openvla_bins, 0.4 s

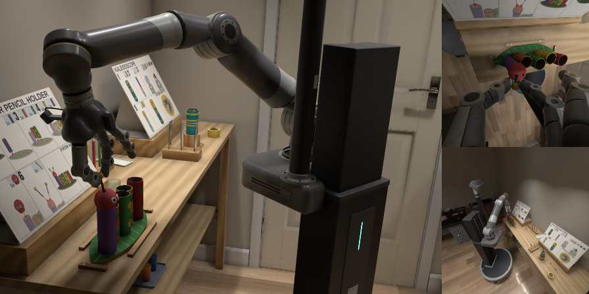R -269 57 1111, 10 84 53, 32 -53 78, 16, tips 0 -21 176, 30 94 177, 0 18 178, -30 94 176. Base. Camera 612, 4 -95 -29

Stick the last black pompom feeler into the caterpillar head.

127 115 120 128 128 128 45 128 125 128 128 145 118 128 132 128 128 146 117 128 128 128
